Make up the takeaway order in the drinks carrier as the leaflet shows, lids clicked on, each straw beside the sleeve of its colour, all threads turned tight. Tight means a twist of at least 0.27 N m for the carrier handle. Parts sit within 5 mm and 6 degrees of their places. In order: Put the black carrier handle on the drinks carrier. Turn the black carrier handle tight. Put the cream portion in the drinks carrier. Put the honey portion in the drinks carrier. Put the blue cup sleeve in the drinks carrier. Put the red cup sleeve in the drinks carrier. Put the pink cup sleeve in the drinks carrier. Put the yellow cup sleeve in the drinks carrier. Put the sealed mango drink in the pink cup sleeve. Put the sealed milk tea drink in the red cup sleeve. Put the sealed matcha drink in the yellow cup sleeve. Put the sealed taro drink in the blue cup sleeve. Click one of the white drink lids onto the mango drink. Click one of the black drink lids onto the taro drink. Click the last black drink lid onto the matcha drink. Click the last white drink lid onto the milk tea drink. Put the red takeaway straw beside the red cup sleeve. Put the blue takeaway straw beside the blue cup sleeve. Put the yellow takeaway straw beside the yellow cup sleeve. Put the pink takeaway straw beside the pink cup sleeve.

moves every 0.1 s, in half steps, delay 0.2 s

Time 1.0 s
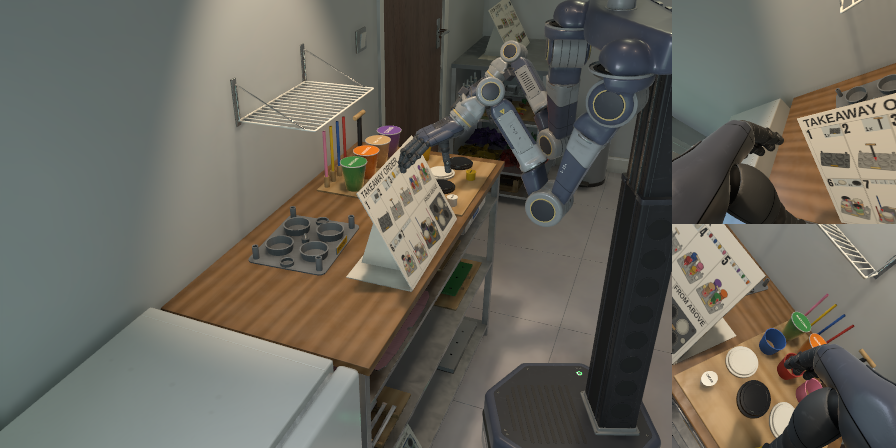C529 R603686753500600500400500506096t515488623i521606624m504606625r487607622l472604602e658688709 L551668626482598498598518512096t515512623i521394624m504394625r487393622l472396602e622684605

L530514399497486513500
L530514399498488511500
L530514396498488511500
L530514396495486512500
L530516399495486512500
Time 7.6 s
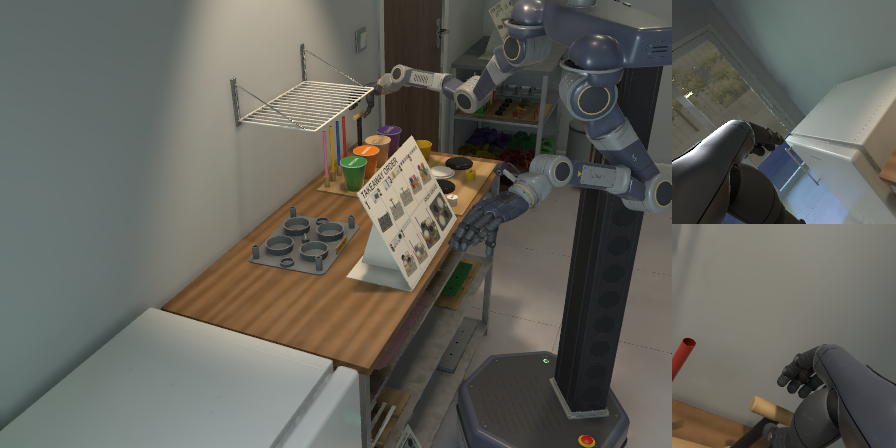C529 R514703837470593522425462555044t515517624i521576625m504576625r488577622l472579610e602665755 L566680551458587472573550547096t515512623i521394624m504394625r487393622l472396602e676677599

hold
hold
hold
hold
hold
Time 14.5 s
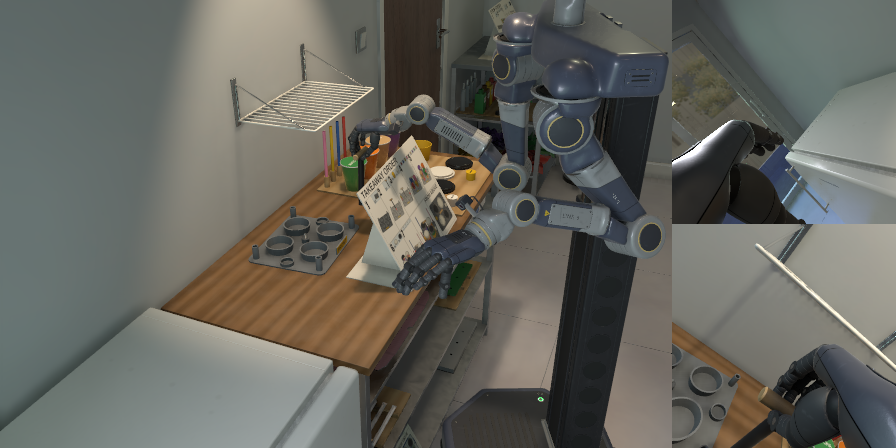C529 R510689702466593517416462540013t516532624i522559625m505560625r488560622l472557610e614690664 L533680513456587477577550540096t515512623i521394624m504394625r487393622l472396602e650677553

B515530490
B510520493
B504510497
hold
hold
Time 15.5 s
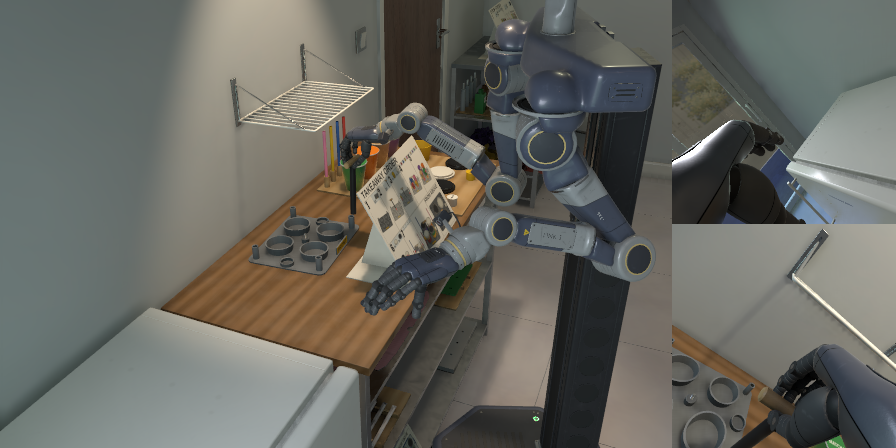C529 R504689690467593518418462543013t516532624i522559625m505560625r488560622l472557610e605690645 L520680500455587479578550537096t515512623i521394624m504394625r487393622l472396602e636677532

hold
R484504491
R461512478
R443520465500498500500
R431522458
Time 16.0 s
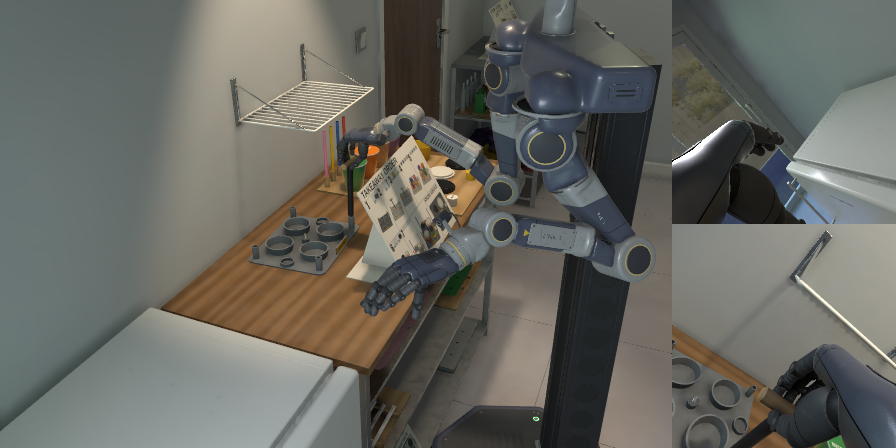C529 R501690688467593518418462543013t516532624i522559625m505560625r488560622l472557610e604690646 L520680500455587479578550537096t515512623i521394624m504394625r487393622l472396602e636677532

R426522454
R431520455
R440514468
R449508483499496502500
R454500508499492502500
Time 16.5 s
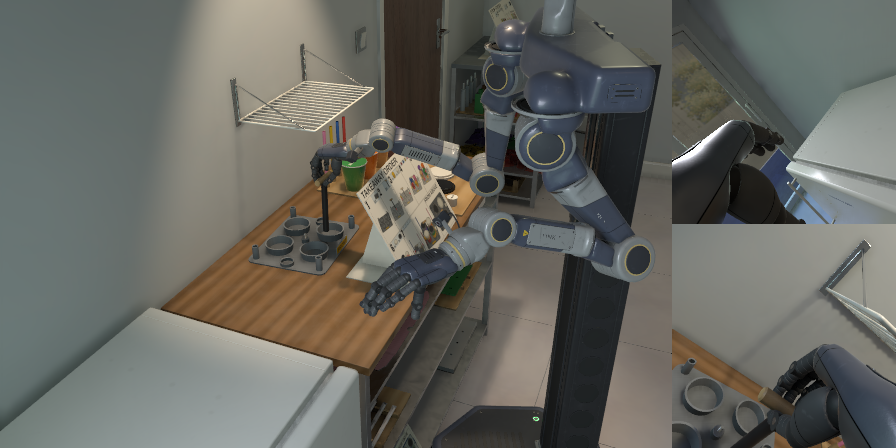C529 R482696677467593517417463542013t516532624i522559625m505560625r488560622l472557610e595688658 L520680500455587479578550537096t515512623i521394624m504394625r487393622l472396602e636677532

R456494531500490500500
R461500530500490500500
R470508517e481486526
R485506506500496503500
hold
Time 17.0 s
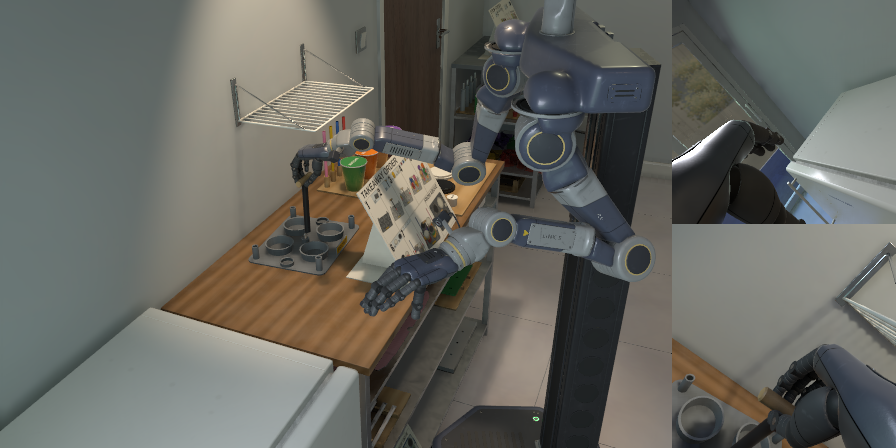C529 R469697681466593514415463536013t516532624i522559625m505560625r488560622l472557610e584684667 L520680500455587479578550537096t515512623i521394624m504394625r487393622l472396602e636677532

R504498498500500500500
hold
hold
R497498500504498498500
R494498500505498497500
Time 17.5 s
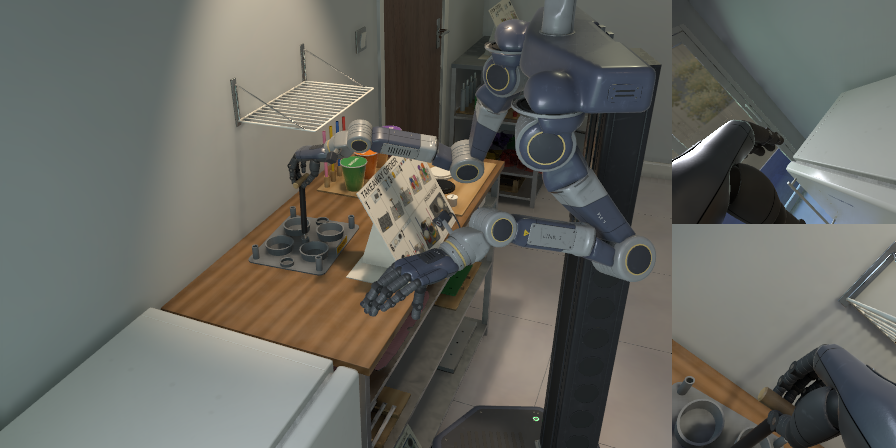C529 R468698681465593514414463536013t516532624i522559625m505560625r488560622l472557610e583683669 L520680500455587479578550537096t515512623i521394624m504394625r487393622l472396602e636677532

R496502499504498495500
R501506498
hold
hold
hold
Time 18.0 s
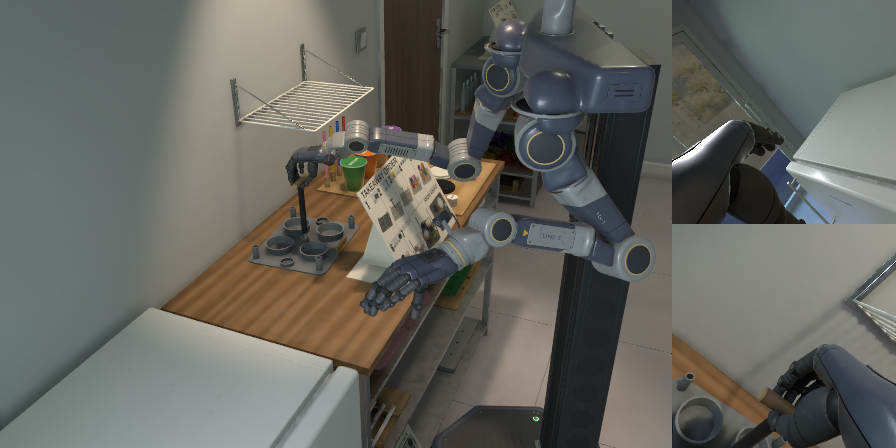C529 R467699681468593516413464533013t516532624i522559625m505560625r488560622l472557610e582682670 L520680500455587479578550537096t515512623i521394624m504394625r487393622l472396602e636677532

hold
R500500500
R501502498
R501504498
R501508498
R501510498
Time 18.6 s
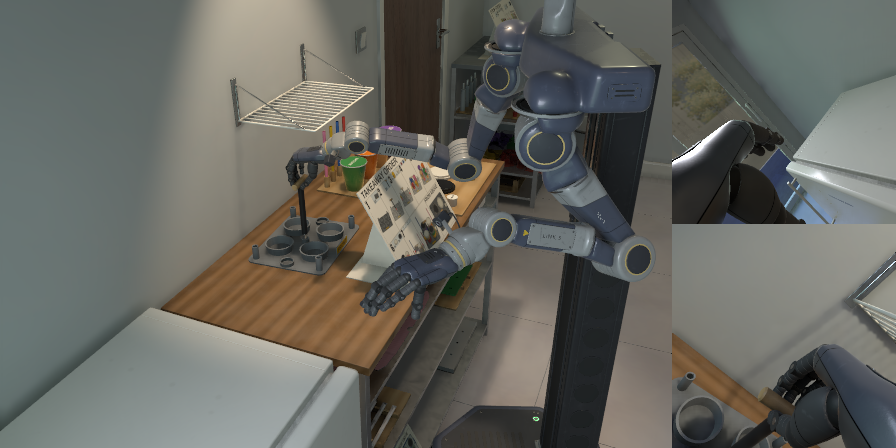C529 R466699681468593516413464533013t516532624i522559625m505560625r488560622l472557610e582682670 L520680500455587479578550537096t515512623i521394624m504394625r487393622l472396602e636677532

R503510500
R503508500
R503508500
hold
R500502500t501518494
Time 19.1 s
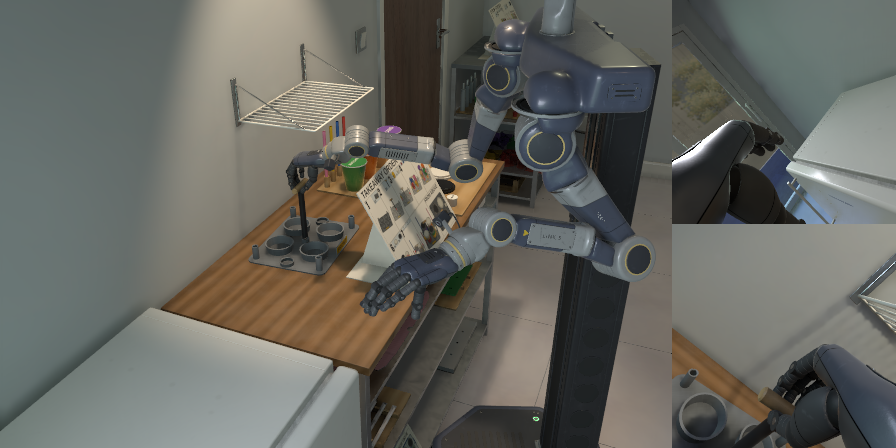C529 R466702681468593516413464533013t516532624i522559625m505560625r488559622l472557610e582683669 L520680500455587479578550537096t515512623i521394624m504394625r487393622l472396602e636677532

R500502500
hold
R500500500
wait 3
Rt501516495i499491497m500497499r500498499
Rt500507498i499496499m500499500r500499500
Rt500499500i500501500m500501500r500501500
Rt500498500i500502500m500502500r500502500l500502500
Rt500497500i501503500m500503500r500503500l500504500
Rt500497500i500504500m500504500r500505500l500505500
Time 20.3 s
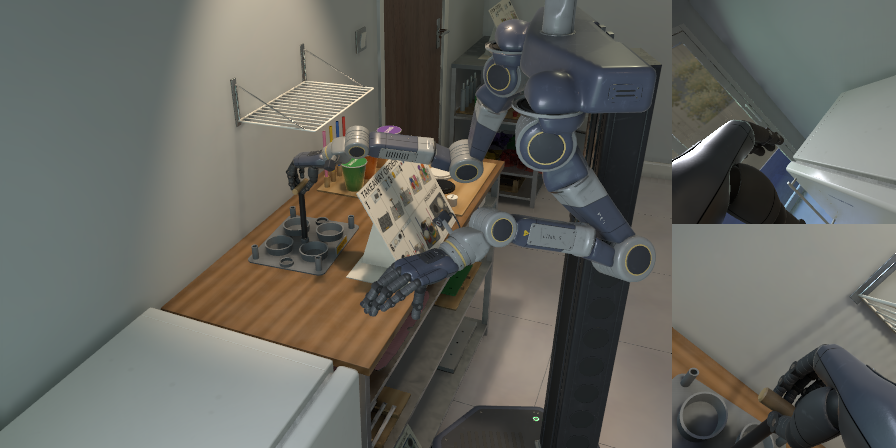C529 R466703681468593516413464533015t515530624i521560625m505560625r488560621l472557610e582683669 L520680500455587479578550537096t515512623i521394624m504394625r487393622l472396602e636677532

Rt500490500i500512500m500511500r500512500l500511500
Rt500483500i500519500m500518500r500519500l499519500
Rt500477500i500525500m500523501r500525500l500526500
R503498500t500477501i500526500m500525501r500521501l500525497
Rt500475499i500525499m500525500r500526500l499524492
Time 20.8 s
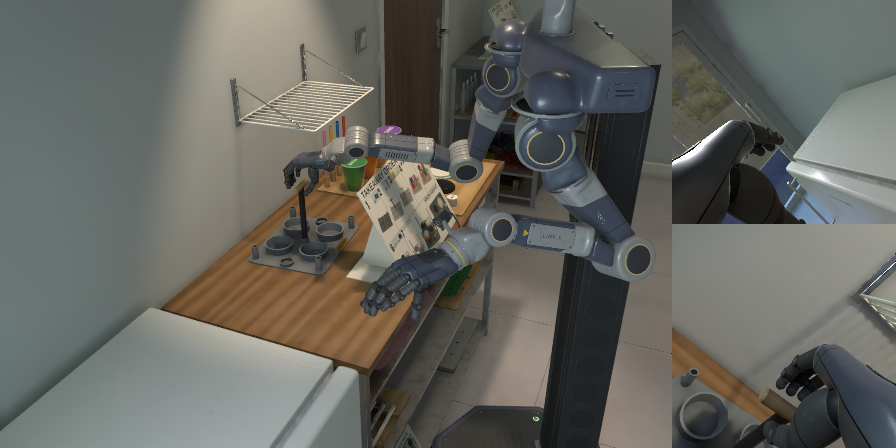C529 R466703681468593516413464533045t515516624i522576626m505576625r488577622l471574610e582683669 L520680500455587479578550537096t515512623i521394624m504394625r487393622l472396602e636677532

Rm500518499l501515493
hold
Rl500506497
Ri499501500
hold
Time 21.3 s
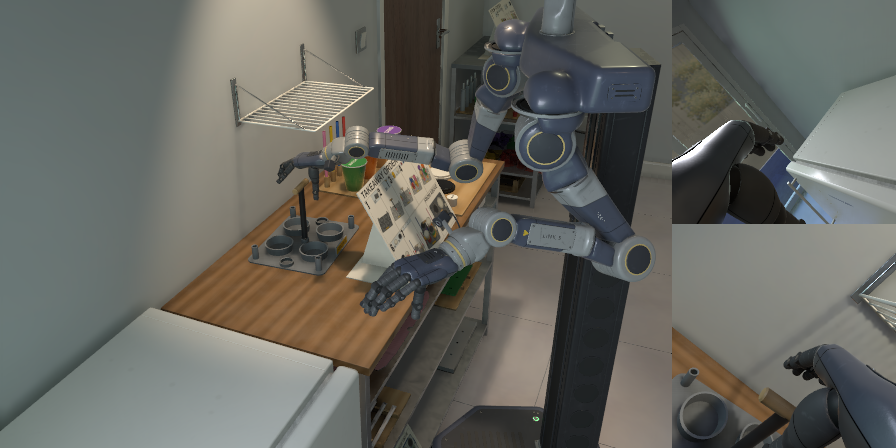C529 R466703681468593516413464533096t515488623i522605625m504605625r488606622l472602603e582683669 L520680500455587479578550537096t515512623i521394624m504394625r487393622l472396602e636677532

hold
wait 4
R503496503500512503500
R503494505502526504500
R503494505502530504500
R503492505500532506500
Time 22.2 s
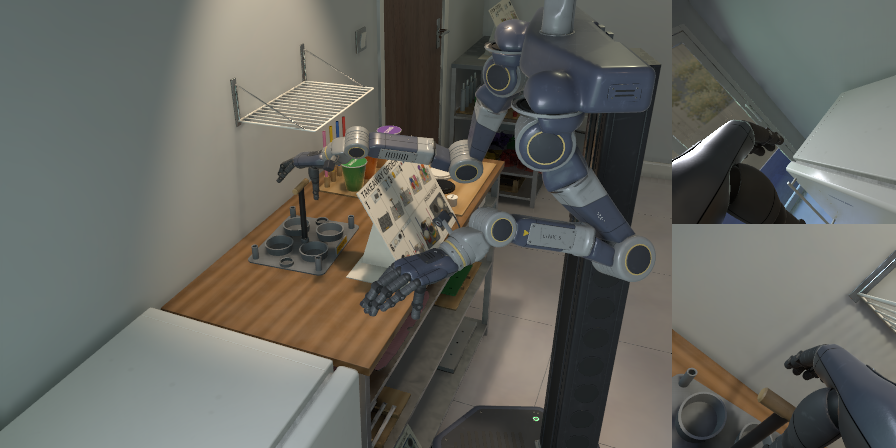C529 R466703681468593518414463537096t515488623i521606624m504606625r488607622l472604602e582683668 L520680500455587479578550537096t515512623i521394624m504394625r487393622l472396602e636677532

R505492507502532504500
R504492508502532504500
R502490507502532504500
R504490508503532503500
R504490508503532503500
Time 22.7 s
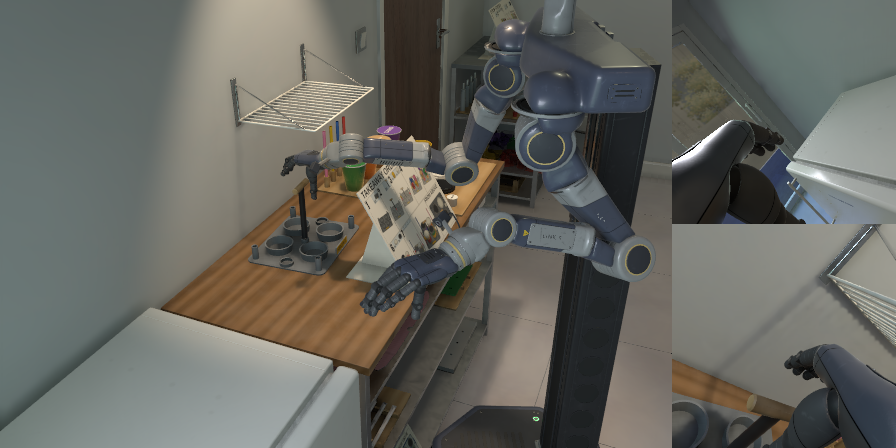C529 R467701683470591528431459560096t515488623i521606624m505606625r488607622l472604602e577683664 L520680500455587479578550537096t515512623i521394624m504394625r487393622l472396602e636677532

R502492507503532503500
R502492507503532503500
R504492508503532503500
R504490508505532504500
R502490507505532504500
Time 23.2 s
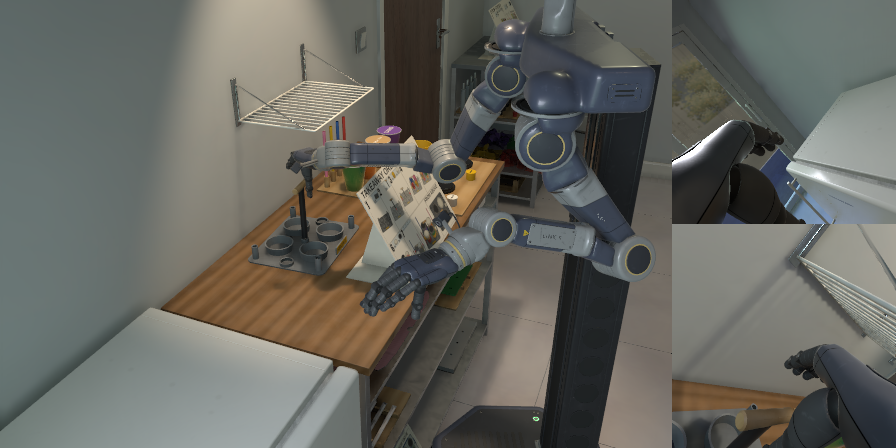C529 R468699686478590538454456577096t515488623i521606624m505606625r488607622l472604602e568679662 L520680500455587479578550537096t515512623i521394624m504394625r487393622l472396602e636677532

R484494500502522501500
R461496496
R452498504
R453498518
R465498536
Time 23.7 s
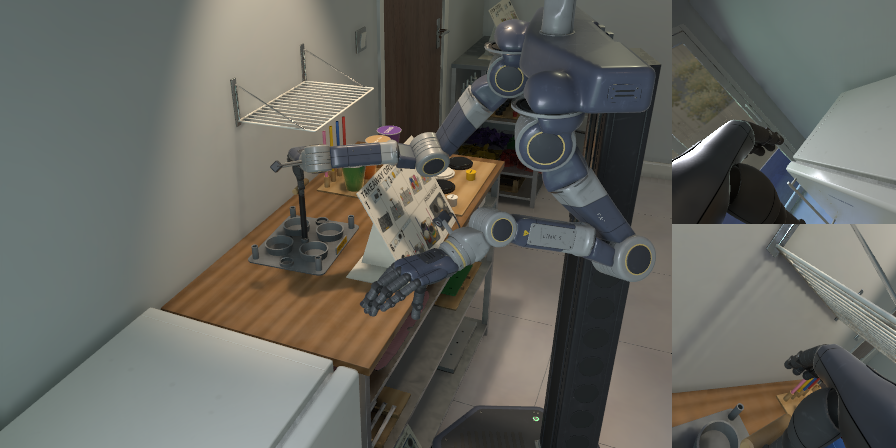C529 R464697687486588545473453584096t514487623i521606624m505606625r488607622l472604602e555672659 L520680500455587479578550537096t515512623i521394624m504394625r487393622l472396602e636677532

R477498549t503502501
R496498554t504503501
R514498551t503505502
R532498545e530518530
R547498534t499506502
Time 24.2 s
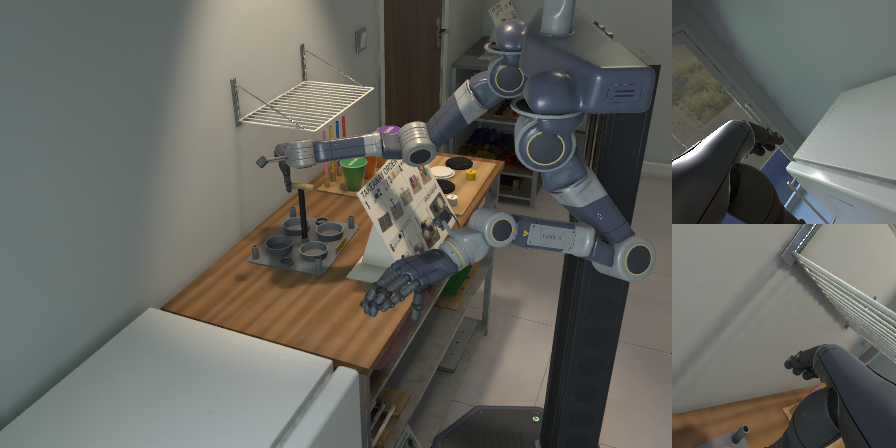C529 R455697697486588544473453584096t516484622i521606624m505606625r488607622l472604602e549665661 L520680500455587479578550537096t515512623i521394624m504394625r487393622l472396602e636677532

R554500517
R557500498t496504501
R551500480t495501500
R541500464t494499499
R526500451t494496498
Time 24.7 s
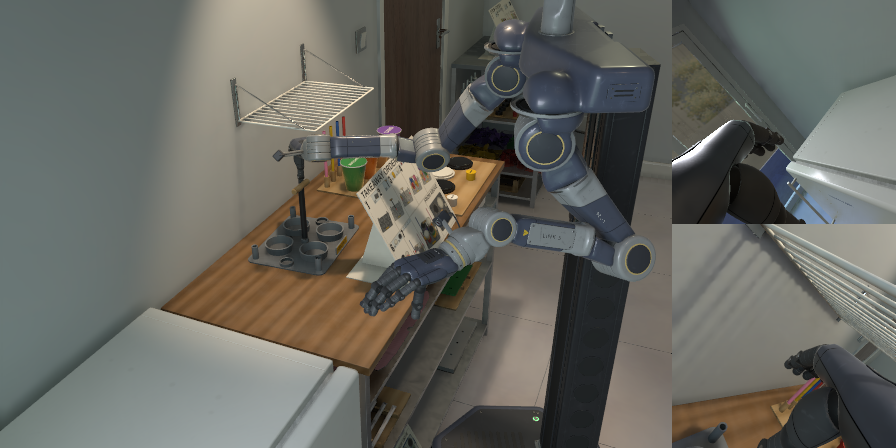C529 R467697704485588544473453584096t520492624i521606624m505606625r488607622l472604602e560673666 L520680500455587479578550537096t515512623i521394624m504394625r487393622l472396602e636677532

R509500445t495494498
R490500447t497492498
R472498453t500493498
R460498467t503494498
R452498483t504495498
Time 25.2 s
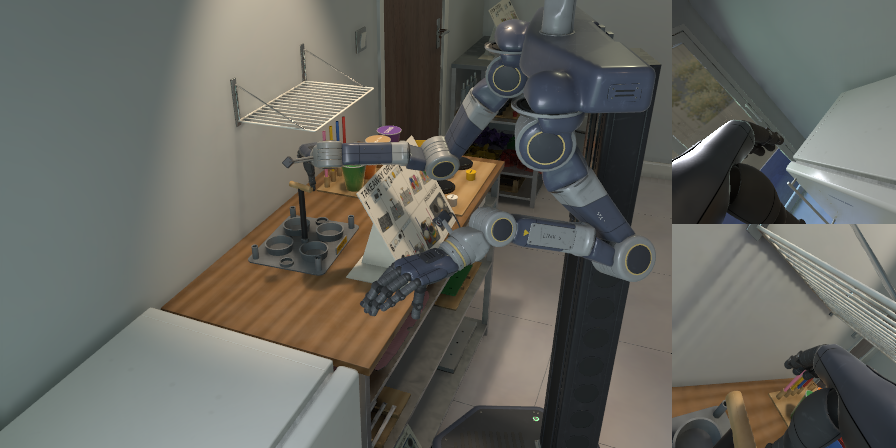C529 R472697692485588545473453584096t511491624i521606624m505606625r488607622l472604602e563677662 L520680500455587479578550537096t515512623i521394624m504394625r487393622l472396602e636677532

R449498502t506496499
R453498518t506499500
R463498534t507501501
R476498548t506503502
R495498553t505504502
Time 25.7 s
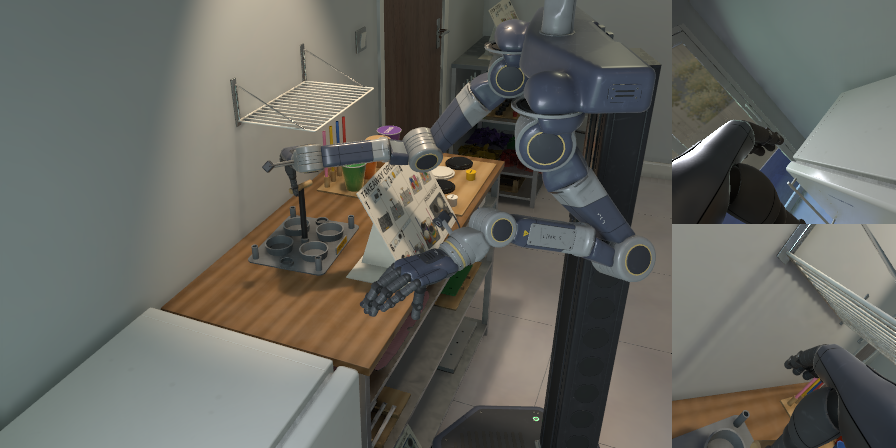C529 R459697689486588545473453584096t512483621i521606624m505606625r488607622l472604602e551668659 L520680500455587479578550537096t515512623i521394624m504394625r487393622l472396602e636677532

R513498553t503506502
R531498547t501506502
R543498536t499506502e539526528
R553498518t497505502e544530522
R557498501t495505501
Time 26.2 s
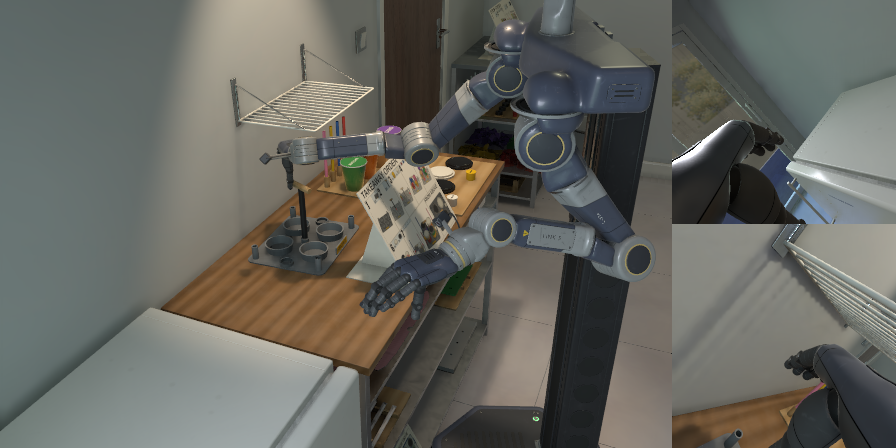C529 R458697702486589544473453584096t520485622i521606624m505606625r488607622l472604602e552667663 L520680500455587479578550537096t515512623i521394624m504394625r487393622l472396602e636677532

R552500481t493502500
R542500465t493500499
R529500453t493496499
R511500447t495494498
R492500447
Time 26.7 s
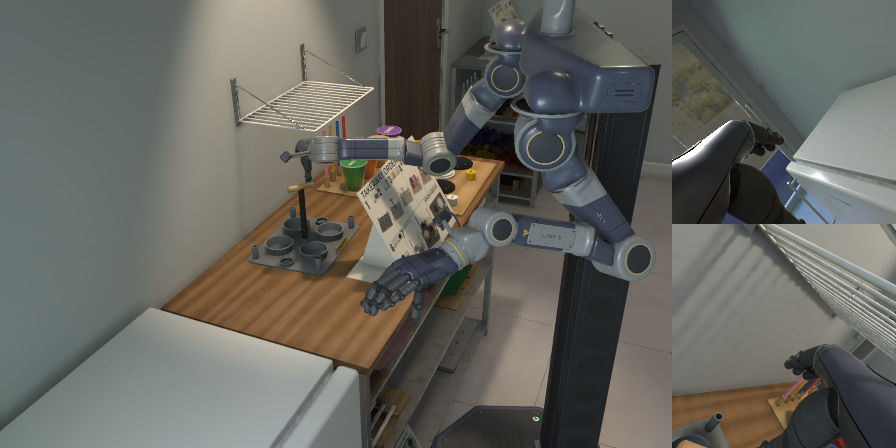C529 R471697701485588545473453584096t517494624i521606624m505606625r488607622l472604602e564676665 L520680500455587479578550537096t515512623i521394624m504394625r487393622l472396602e636677532

R476500451t500495498
R461498465t501495498
R451496480t504495499
R449498499t505496499
R450498516
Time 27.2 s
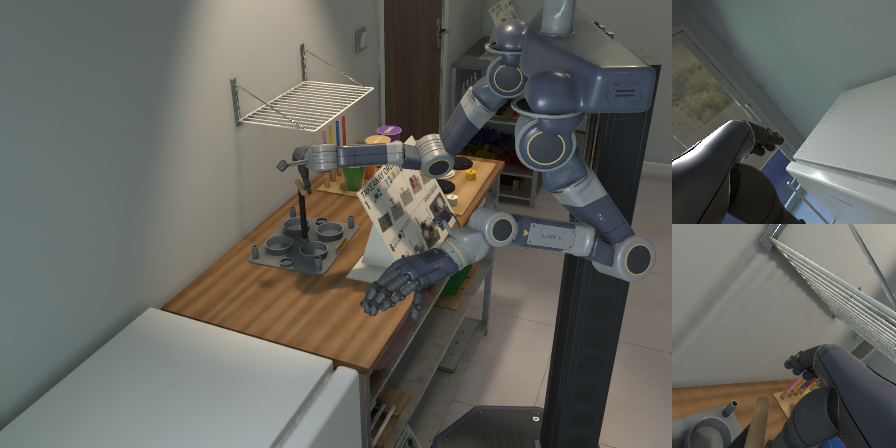C529 R468697688486588545473453584096t509490623i521606624m505606625r488607622l472604602e559674661 L520680500455587479578550537096t515512623i521394624m504394625r487393622l472396602e636677532

R460498532t507499500
R474498546t507502502
R495498553t506504502
R510498553t504505502
R513498537t502506502
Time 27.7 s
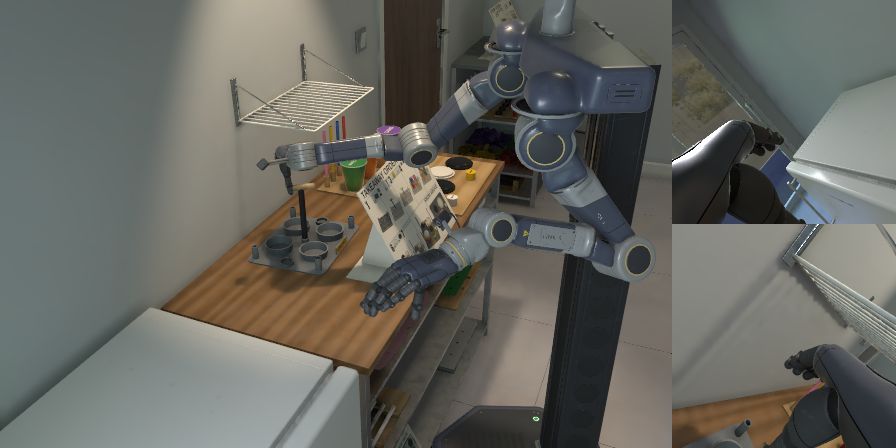C529 R455697693486588544473453584096t515483621i521606624m505606625r488607622l472604602e549665660 L520680500455587479578550537096t515512623i521394624m504394625r487393622l472396602e636677532

Rt499506502
R503498503t498506502
Rt497505502
Rt496505501
R510498506t496504501
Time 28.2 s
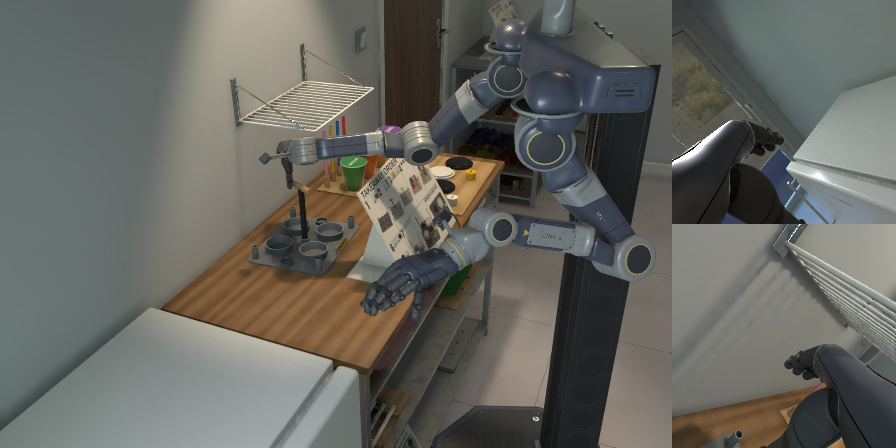C529 R457697701486588544473453584096t519487623i521606624m505606625r488607622l472604602e550666663 L520680500455587479578550537096t515512623i521394624m504394625r487393622l472396602e636677532

R530498517t496503501
R546498523t495503500
R555498512t495502500
R555500494t495501500e545530509
R549500473t495499499
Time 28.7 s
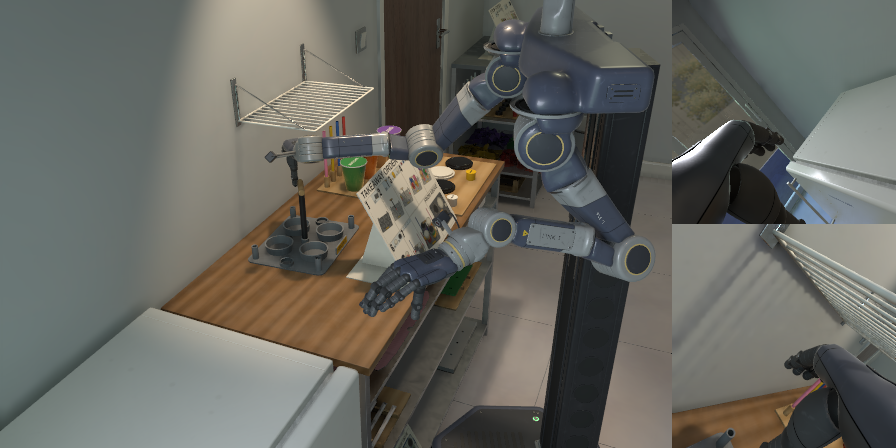C529 R462697704486588545473453584096t518490624i521606624m505606625r488607622l472604602e556670665 L520680500455587479578550537096t515512623i521394624m504394625r487393622l472396602e636676532

R536500460t496498499
R521500450t497496498
R504500446t498494498
R486500449
R479498459t500494498
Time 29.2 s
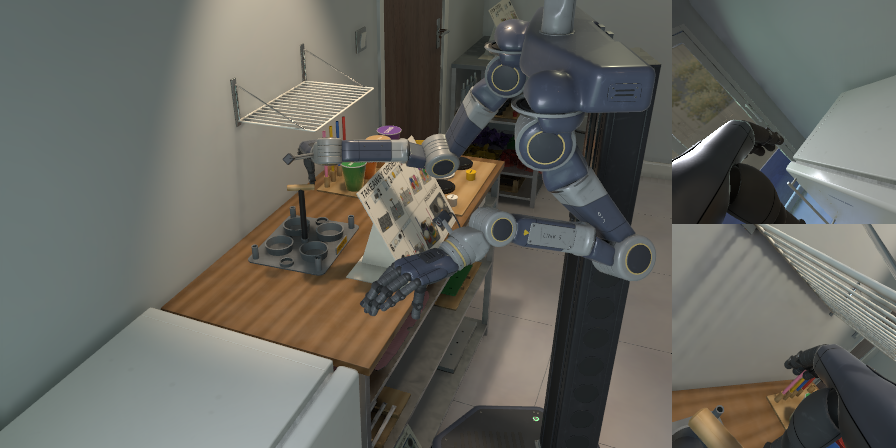C529 R473697697485588545473453584096t513495624i521606624m505606625r488607622l472604602e565677664 L520680500455587479578550537096t515512623i521394624m504394625r487393622l472396602e636676532

R487498478t502495499
hold
Rt504498500
Rt504499500
Rt505500500
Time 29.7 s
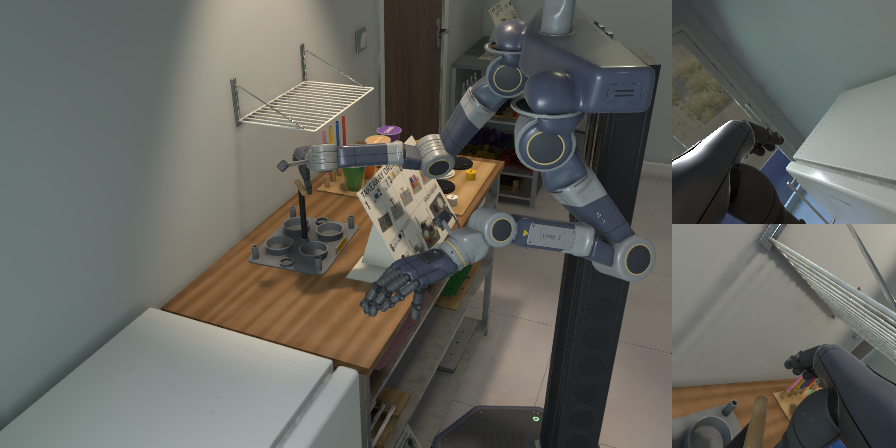C529 R469697688486588545473453584096t510490622i521606624m505606625r488607622l472604602e561675661 L520680500455587479578550537096t515512623i521394624m504394625r487393622l472396602e636676532

Rt505501500
Rt506502501
Rt506501500
hold
Rt505501500
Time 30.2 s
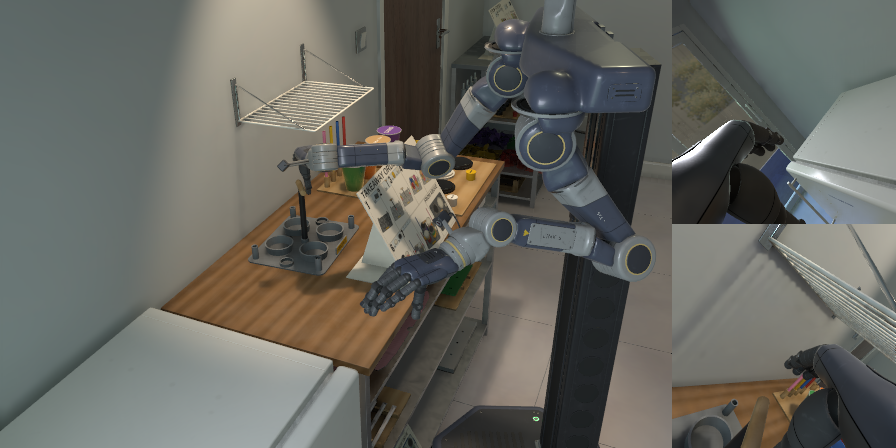C529 R469697688486588545473453584096t514490622i521606624m505606625r488607622l472604602e561675661 L520680500455587479578550537096t515512623i521394624m504394625r487393622l472396602e636676532

hold
R501498498500492500500t500516503i500488501m499490500r500492500l501494503
R501500498499478502500t499519502i500484501m499487500r500488500l501491505
R503504497497470500500i500486500m500487500r500489500
R505506497498466499500t500510500i500489500m500487500r500489500l500494503
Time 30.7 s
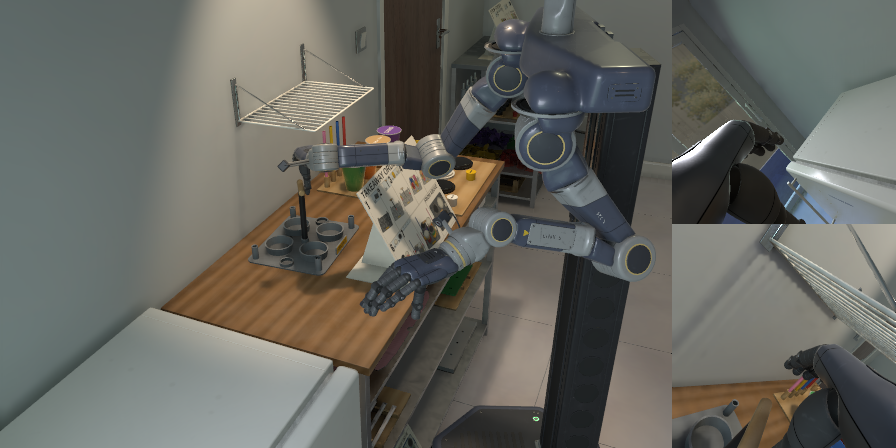C529 R469697688485588544470453583096t516492623i521602625m504604625r488605622l472603603e562676662 L520680500455587479578550537096t515512623i521394624m504394625r487393622l472396602e636676532

R504504498498464499500t500508500i500487500m500488500r500489500l500492503
R504504498497464500500t500507500i500487500m500488500r500489500l500491502
R504504495497466500500t500507500i500488500m500488500r500489500l500490501
R504504495498466499500t500508500i500495500m500488500r500488500l500488500
R504504495498464499500t500508500i500495500m500495500r500489500l500488500e536510510
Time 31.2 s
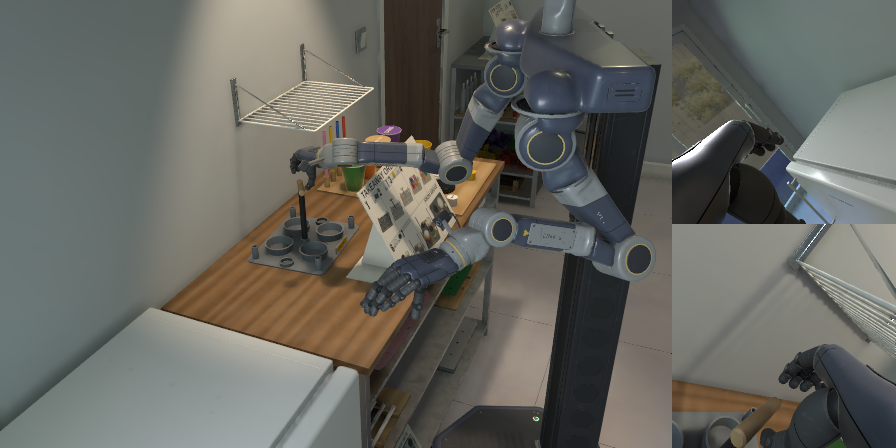C529 R469698687472589535445455570052t515513624i521579625m504582625r488585622l472589609e575682664 L520680500455587479578550537096t515512623i521394624m504394625r487393622l472396602e636676532

R503504497498464499500t500502500m500496500r500495500l500495500
R503504497498466499500t500503500r500496500l500495500
R503504497497466497500
R503504497497466497500t500509498i500496499m500498499
R503504497498464499500t500502500i500499500m500499500
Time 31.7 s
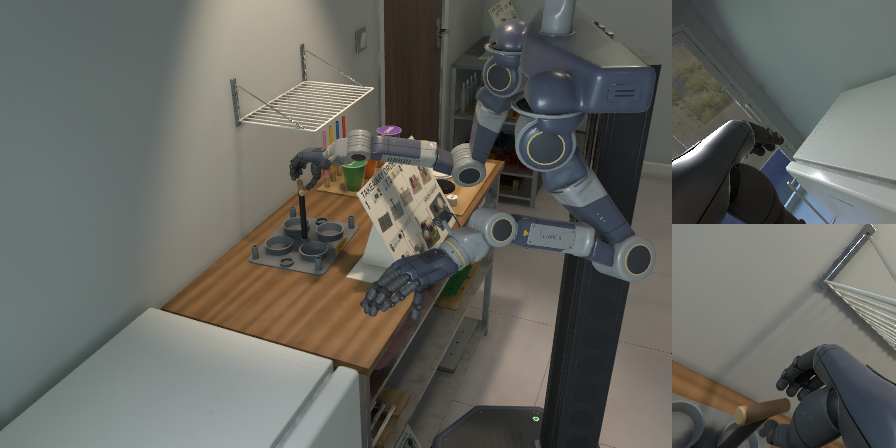C529 R469700685464590523424457548035t515521624i521571625m504571625r488572622l472575609e584685666 L520680500455587479578550537096t515512623i521394624m504394625r487393622l472396602e636677532

R503502497498464499500t500499500i500501500m500500501
R503502497500464497500m500501501
R503504497500464497500
R503504497498466499500e506476552
R501504496498466499500
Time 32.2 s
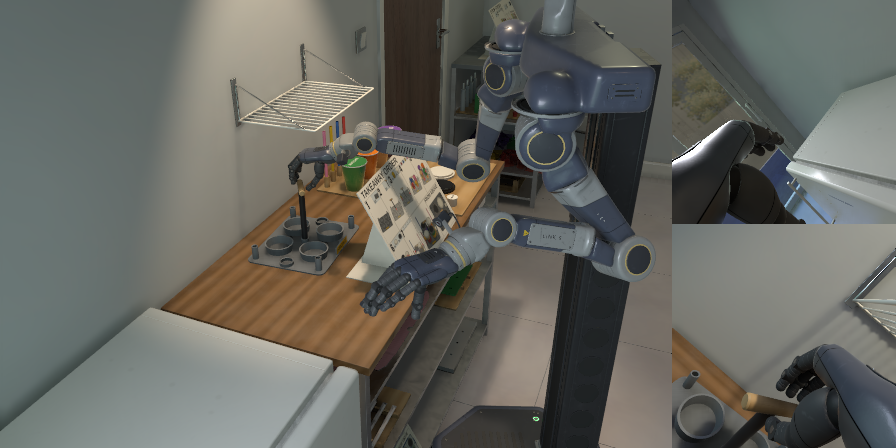C529 R469701684461592509411460520031t515524624i521570625m504570625r488571622l472573609e588683672 L520680500455587479578550537096t515512623i521394624m504394625r487393622l472396602e636677532

R501504496500464497500
R501504496500464497500
R503504497500464497500
R503502497498472499500
hold
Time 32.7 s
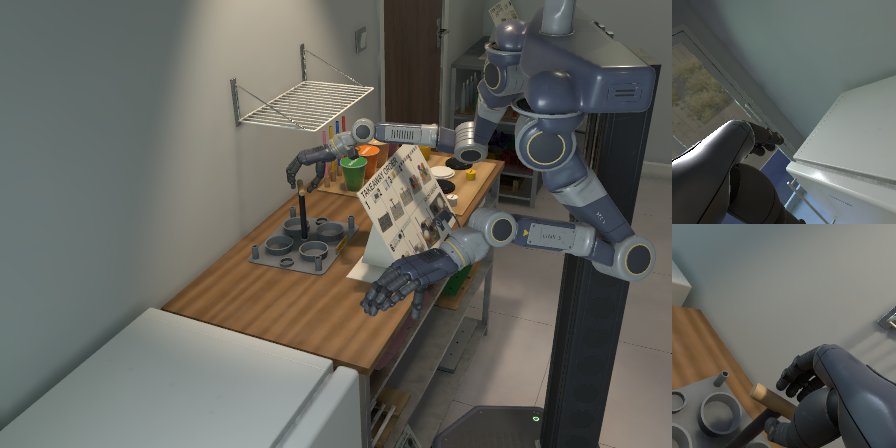C529 R469703683462592496408462489032t515523624i521570625m504570625r488571622l472573609e589675686 L520680500455587479578550537096t515512623i521394624m504394625r487393622l472396602e636677532

hold
R503498497500500500500
hold
R501498498
hold
R501498498
hold
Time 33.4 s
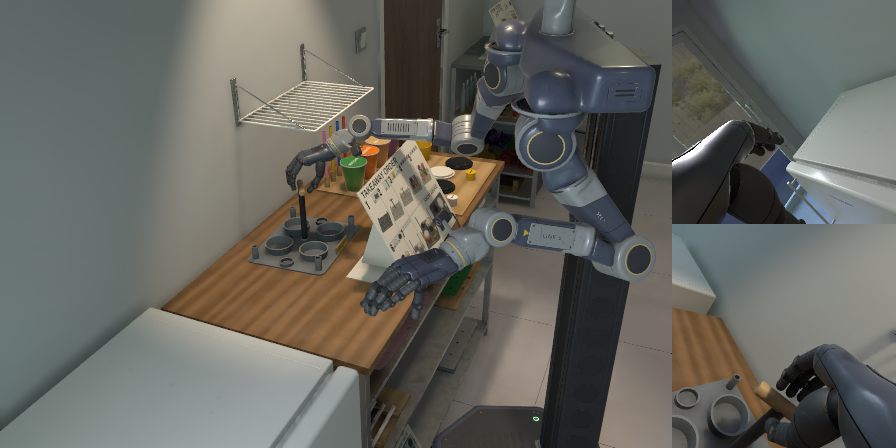C529 R469703682464593491410462478032t515523624i521570625m504570625r488571622l472573609e587672689 L520680500455587479578550537096t515512623i521394624m504394625r487393622l472396602e636677532

hold
Rt500505500i500496500m500495500r500494500l500495500
R501498498
Ri500496500m500495500r500494500l500495500
Rt500504500i500496500m500494500r500494500l500495500
Ri500496500m500495500r500494500l500495500
Rt500503500i500496500m500494500r500494499l500495500
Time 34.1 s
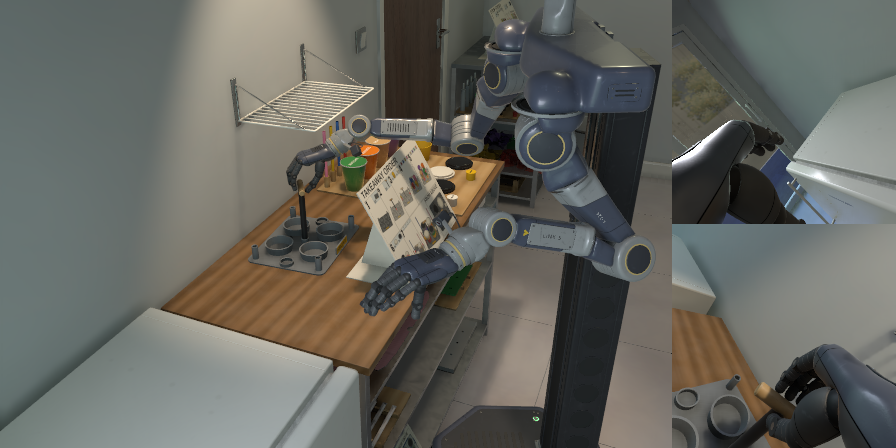C529 R469703682464593491410462478023t515528624i521566625m504565626r488564622l472567609e587672689 L520680500455587479578550537096t515512623i521394624m504394625r487393622l472396602e636677532

Rt500503500i500496500m500494499l500495500
Rt500504500i500496500m500499499r500499500l500496500
R504500498t500504499i500498500m500498499r500499500l500496500
R504504498t501514496i500494498m500495498r500498499
R503506500t502524491i500488495m501491497r500495498
R503508500t502525489i500486494m501490496
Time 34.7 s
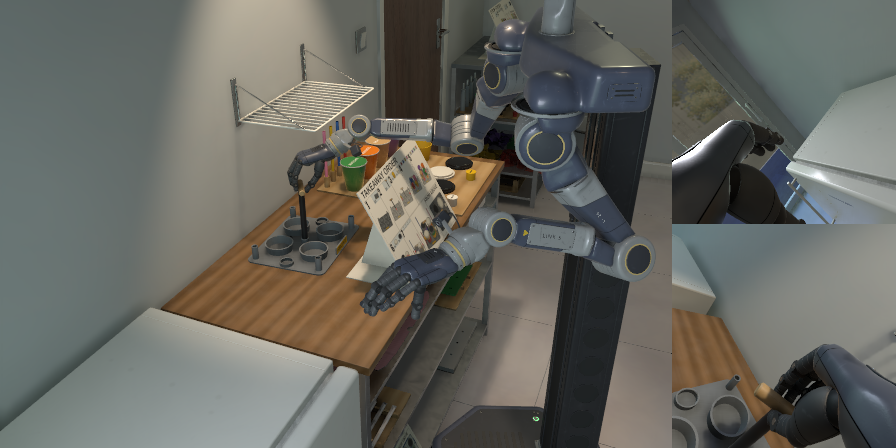C529 R469703682463593491410462478015t515532624i521562626m504561626r488559622l472558609e587672689 L520680500455587479578550537096t515512623i521394624m504394625r487393622l472396602e636677532

R501508498t502525490i499485495m501489496l501499500
Ri499485495
R503508500r501495498
hold
R503510500
hold
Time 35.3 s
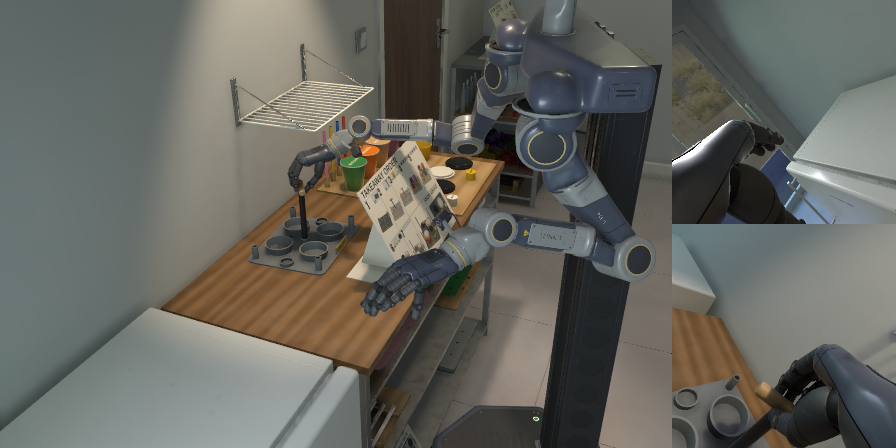C529 R469704682463592491410462478012t516534624i521561625m504560626r488559622l473557609e587673689 L520680500455587479578550537096t515512623i521394624m504394625r487393622l472396602e636677532

R503510497498508499500
R501510496500522497500
R501510496500532497500
R501510496500534500500
R500508494500536500500
R498510496498536499500
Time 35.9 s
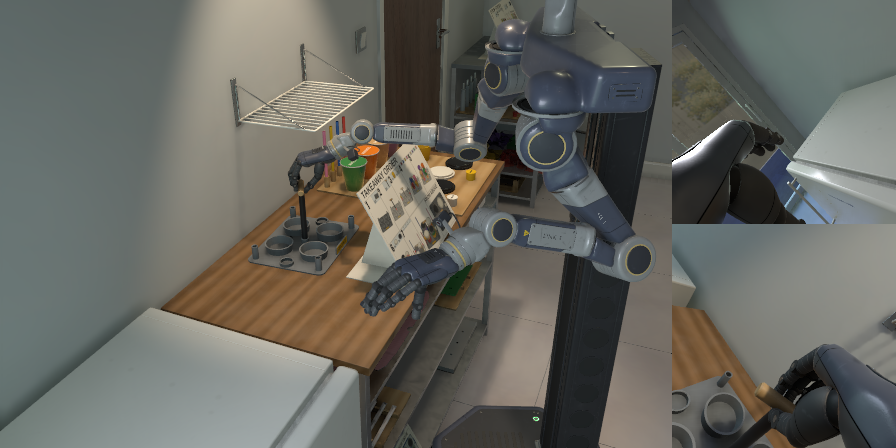C529 R468704682462593498408462494012t515534624i521561625m504560626r488560622l473557609e588675686 L520680500455587479578550537096t515512623i521394624m504394625r487393622l472396602e636677532

R500510497498536499500
R500510497498536499500i499488496
R498510499498538499500
R498512499498538499500t507526490i499490496m500489495r501490496
R500512500498538499500
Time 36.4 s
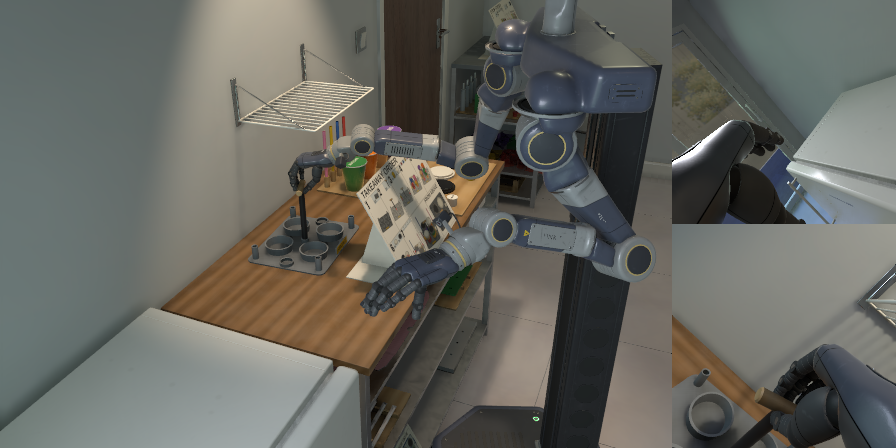C529 R468704682463592509411462524012t512533624i521558625m504560626r487563623l473557609e587682673 L520680500455587479578550537096t515512623i521394624m504394625r487393622l472396602e636677532

R500512500498538499500
R499512502498538499500t510527490i500492497l500499500
R499512502498538499500
R500512503500532500500t513527489i500493498
hold
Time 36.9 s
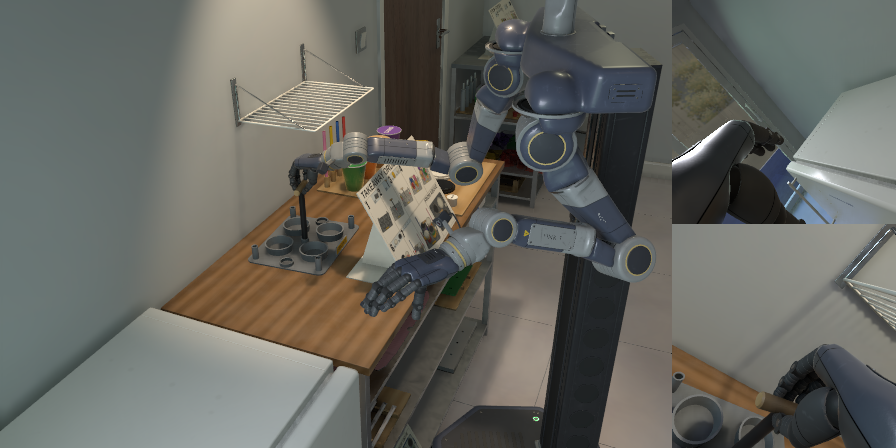C529 R467704681468593521423462551012t510532624i521557624m504561626r488566623l473556609e581683666 L520680500455587479578550537096t515512623i521394624m504394625r487393622l472396602e636677532

R503512503
Rt514528489r500488495l500499500
hold
hold
R502500501500500500500t515528489i499494498
hold
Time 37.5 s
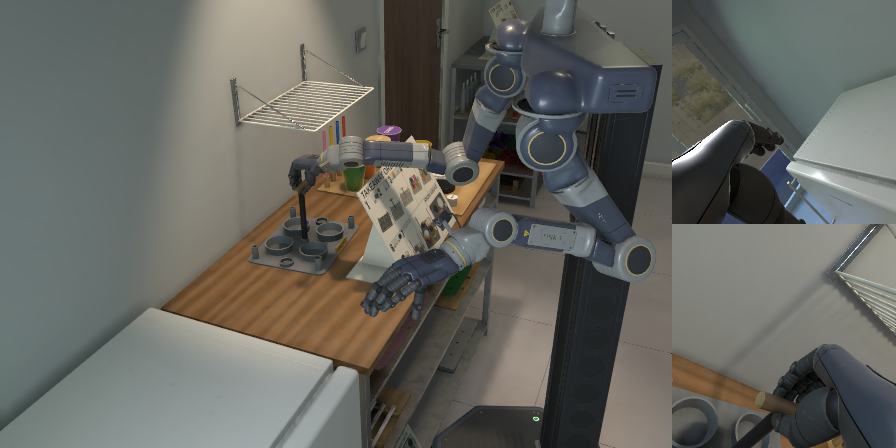C529 R467704682470592524428462558012t510532624i521557624m504561626r488566623l473555609e578683665 L520680500455587479578550537096t515512623i521394624m504394625r487393622l472396602e636677532

hold
Rt516528489r501489496l500501500
R503498500500500500500
hold
Rt516529488
